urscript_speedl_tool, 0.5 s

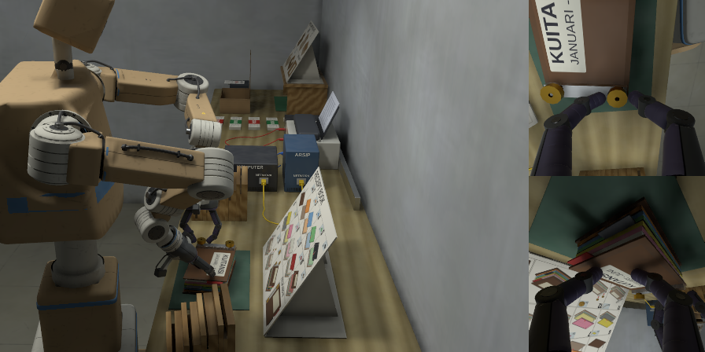R -135 795 1324, 46 76 46, -70 0 72, 33, tips 0 -25 146, 0 25 146. L -156 782 1465, 0 100 0, -100 0 2, 26, tips 0 22 146, 0 -21 146. Base. Camera 859, 1 37 93, 100 -2 0

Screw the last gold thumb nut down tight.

speedl(in_tool([0.000, 0.000, 0.000, 0.00, 0.00, 0.00]), a=5) # right
rq_move(179) # right
set_thumb([0.000, -0.002, 0.000]) # right
set_index([0.000, 0.000, 0.000]) # right
speedl(in_tool([0.001, 0.000, 0.002, 0.00, 0.00, 0.06]), a=5) # left
rq_move(243) # left
set_thumb([0.000, -0.024, -0.006]) # left
set_index([0.000, 0.032, -0.010]) # left
set_base([0.000, 0.000, 0.000])
